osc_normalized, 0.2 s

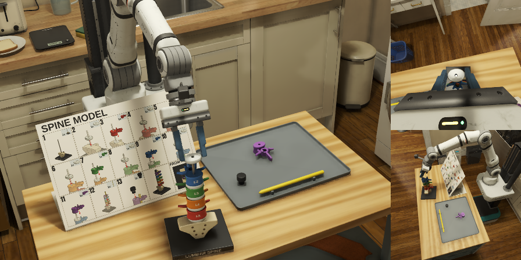R 736 -7 1119, 53 -6 -84, -13 -99 -1, 42. Base. Camera 1769 -372 1893, -79 29 -54, 38 92 -6

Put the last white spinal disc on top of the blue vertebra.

[-0.002, -0.005, -0.071, 0.000, 0.000, 0.000, 0.41, 0.000, 0.000, 0.000]
